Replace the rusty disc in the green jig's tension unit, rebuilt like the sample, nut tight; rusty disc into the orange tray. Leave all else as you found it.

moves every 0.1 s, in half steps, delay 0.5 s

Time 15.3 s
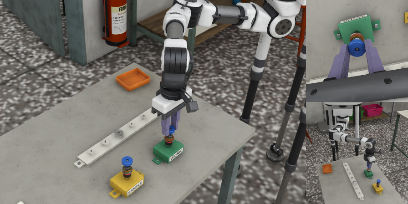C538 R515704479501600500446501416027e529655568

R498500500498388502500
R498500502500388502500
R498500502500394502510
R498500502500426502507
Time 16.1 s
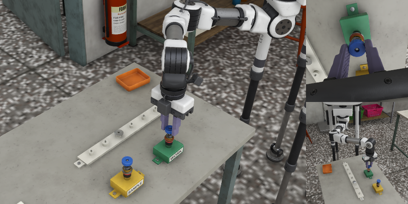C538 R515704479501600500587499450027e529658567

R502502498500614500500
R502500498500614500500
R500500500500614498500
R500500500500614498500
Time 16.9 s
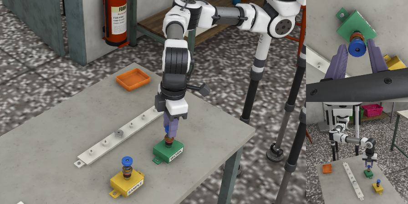C538 R515704479500600500508500400034e529656568

R500500500500614500500
R500500500500614500500
R500498500500614498500
R500500500500614498500
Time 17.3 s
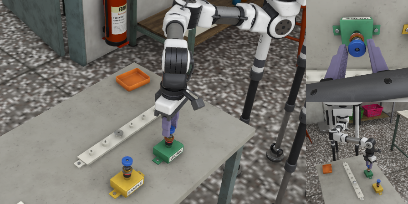C538 R515704479501600500433500426034e529655568

R500500500500614498500
R502500500500614498500
R500500500500614500500
R500500500500612500500
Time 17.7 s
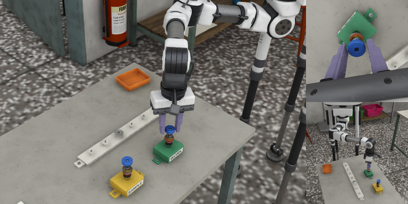C538 R515704479500600500400500499034e529652568

R500500500500612498500
R500500500500614498500
R500500500500614498500
R500500500500614500500
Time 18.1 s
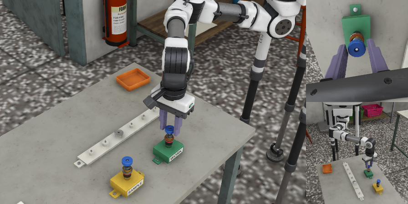C538 R515704479500600500431500573034e530650568

R500500500500614498500
R500500500500614498500e504488499
R500500500500614498500
R500500500500612500500
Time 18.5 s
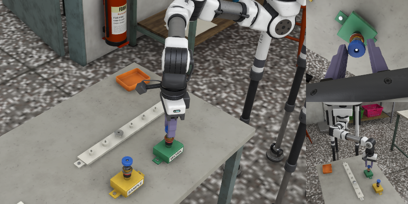C538 R515704479500600500506500600034e531647568

R500500500500606500466
R502500500500574498500
R500500500500538498500
hold
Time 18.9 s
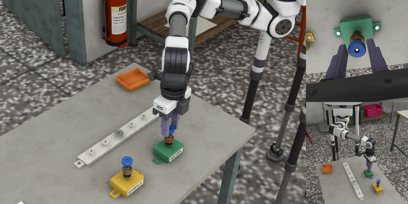C538 R515704479500600500577500564034e532644568

hold
R500500500500500500500
hold
hold
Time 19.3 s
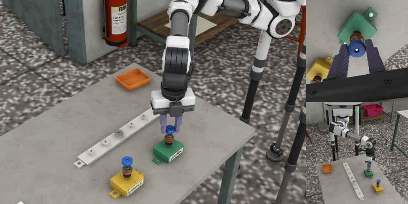C538 R515704479500600500599500516026e533641568

hold
R500500500500454500500
R500500502500408502500
R500500502500388502500
R500500502500388502500
R500500500500386502500
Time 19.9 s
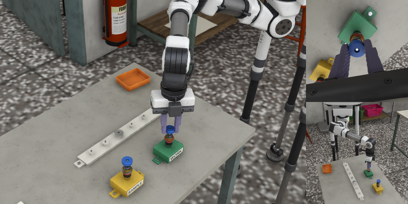C538 R515704479500600500599500513025e533641568

R498500500501386504500
R498500500498386502500
R498500500498386502500
R498500500498386502500
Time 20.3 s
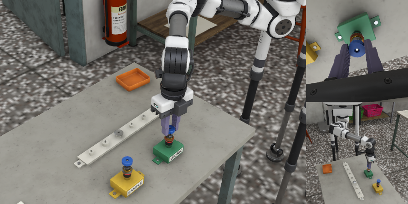C538 R515704479501600500566499575025e532644568

R498500500498386502500
R498500500499386504500
R498500500499388504500
R498500500498388502500
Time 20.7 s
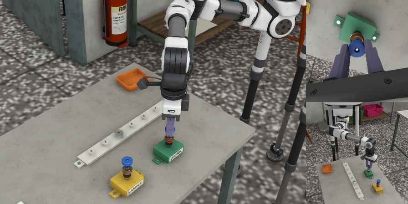C538 R515704479501600500500500600025e531647568

R498500500500386502500
R498500500501386504500
R498500500499386504500
R498500500499386504500
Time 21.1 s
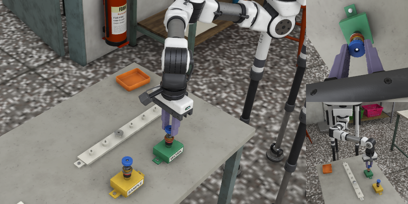C538 R515704479501600500426500568025e530650568

R498500500499386504500
R498500500499386504500
R498500500499386504500
R498500500497386503500
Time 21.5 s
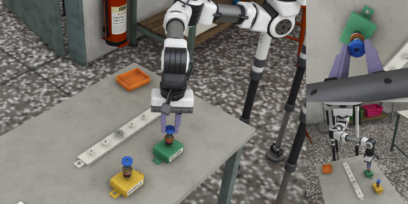C538 R515704479501600501402501483025e529653568

R498500500497386503500
R498500500498388502500
R500500500498388502500
R500500500498386502500
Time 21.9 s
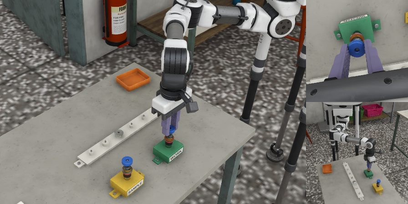C538 R515704479501600501446502416025e529655567

R498500500498386502500
R498500502498386502500
R498500502498392502510
R500500502498426502509
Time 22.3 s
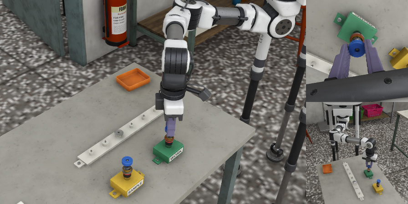C538 R515704479501600501524501403025e529657567

hold
R500500502500534500500
R500500500500584500500
R500500498500608500500
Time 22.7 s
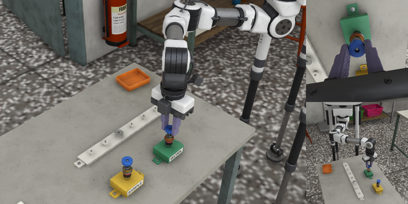C538 R515704479500600500582500443025e529658567

R502500498500614498500
R500500500500614498500
R500500500500614500500e500498502
R500500500500614500500
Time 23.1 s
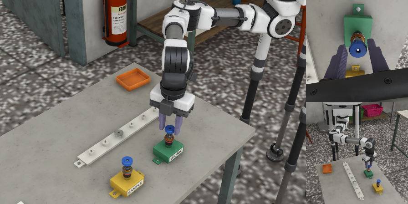C538 R515704480500600500579500438034e528657568

R500500500500614498500
R500500500498614498500
R500500500498614498500
R502500500500612498500
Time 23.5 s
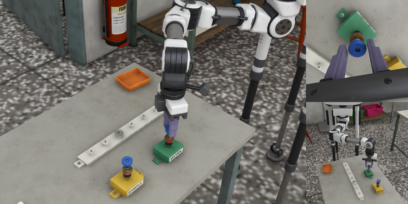C538 R515704479500600500519500402034e529656568

R500500500500612498500
R500500500500614498500
R500500500500614498500
R500500500500614498500
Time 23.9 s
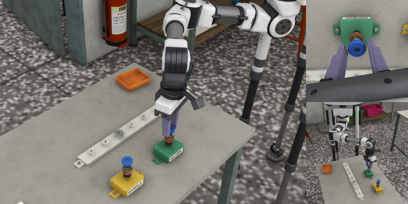C538 R515704479500600500433500426034e529655568

R500500500500614500500
R500500500500614500500
R502498500500614498500
R500500500500614498500
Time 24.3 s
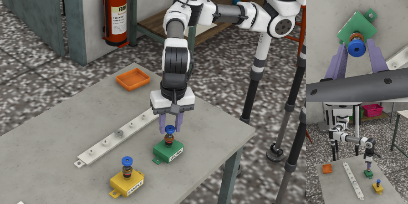C538 R515704479500600500400500498034e529653568

R500500500500612498500
R500500500500612498500
R500500500500614498500e502494500
R500500500500614498500
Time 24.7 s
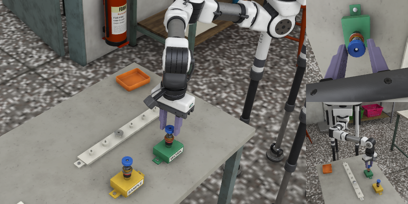C538 R515704479500600500431500572034e530650568

R500500500500614498500
R500500500500614500500
R502500500500614500500
R500500500500612498500
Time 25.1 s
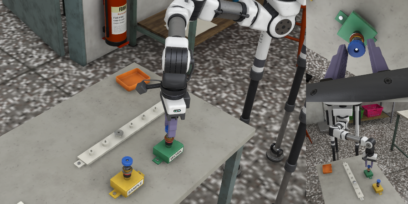C538 R515704479500600500505500600034e531647568

R500498500500606498466
R500500500500574498500
R500500500500538500500
hold
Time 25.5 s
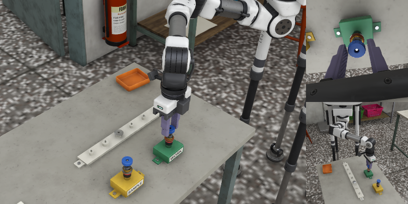C538 R515704479500600500577500564034e532644568

hold
hold
R500500500500500500500
hold
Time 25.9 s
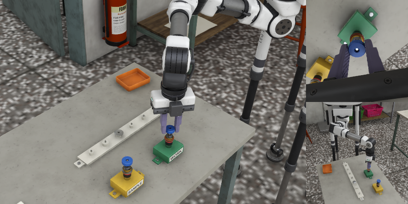C538 R515703479500600500599500516027e533642568

hold
R500500500500454500500
R500500502500408500500
R500500502500388502500
R500500502500388502500
R500500502500388502500
R500500502501386504500
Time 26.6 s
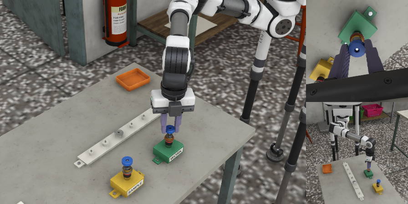C538 R515703479500600500597500525026e533642568

R500500502501386504500
R500500500500386502500
R500500500500386502500
R500500502498386502500
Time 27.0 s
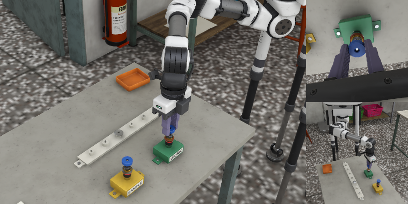C538 R515703479501600500549500587026e531646568

R498500502498386502500
R498500502500386502500
R500500500500386502500
R500500500500386502500
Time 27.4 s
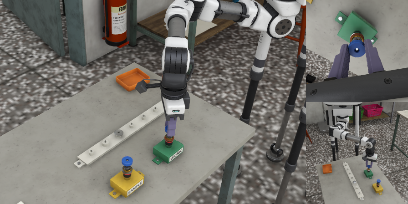C538 R515703479500600501469500595026e530649568

R500500502500386502500
R498500502500388502500
R498500502501388504500
R498500500501386504500
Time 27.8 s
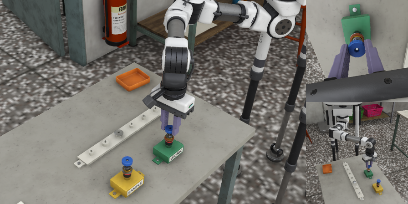C538 R515703479500600500409500542026e530651568

R500500500501386504500
R500500500501386504500
R500500500499386504500
R500500500498386502500
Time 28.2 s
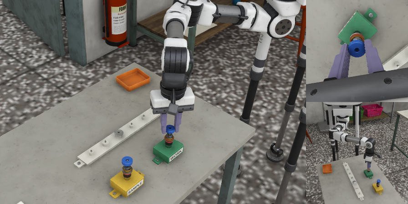C538 R515703479501600500407501463026e529654568

R500500502498386502500
R500500502498386502500
R500500502500386502500
R500500502500386502500
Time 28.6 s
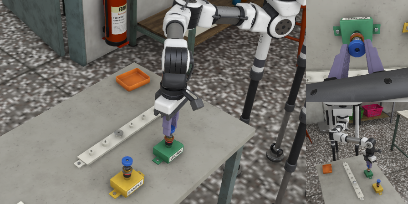C538 R515703479500600501464501407026e529655567

R500500502500386502500
R500500502500394502510
R500500502500426502508
R500500502500470500500
